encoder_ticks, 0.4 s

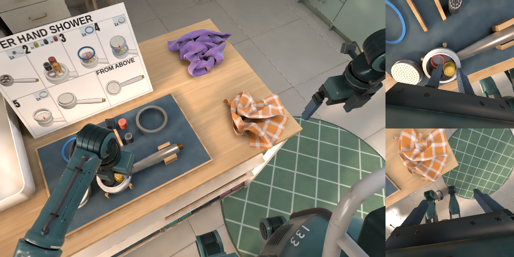R joints 99 42 -66 110 -72 115 -106, 380 -170 219, 0 0 -100, 0 -100 0, 110. L joints 93 81 -87 113 92 -95 8, 383 393 71, 0 0 -100, -40 -92 0, 35. Torso joints 272. Base. Camera 126 265 751, 46 -14 -88, -22 -97 4
3179,2527,1294,3304,1234,3357,842,110,3102,2970,1061,3329,3099,965,2140,35,272,0,0,2048

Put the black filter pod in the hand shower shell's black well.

3175,2528,1293,3306,1231,3355,840,110,3151,2922,1059,3278,3123,922,2119,39,274,0,0,2048
